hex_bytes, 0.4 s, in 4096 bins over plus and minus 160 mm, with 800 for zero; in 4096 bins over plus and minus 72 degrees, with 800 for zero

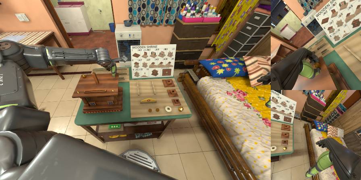R 424 235 192, 0 100 0, 55 0 84, 96, tips 15 -12 123, 21 106 124, 4 106 125, -13 107 122, -28 104 102. L -149 437 510, 0 100 0, 8 0 -100, 16, tips 16 -31 124, 23 -63 125, 5 -63 125, -10 -40 57, -21 -41 52. Base. Head 18 50. Camera 1417, 0 77 64, 100 0 0

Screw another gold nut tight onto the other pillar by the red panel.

8077FE7FE8008008000008008008008008008008008008008008008008008008007FE80C8048017FFBABFAD8008008008008008008008008008067EE7F47F87EF7F4800800800800800
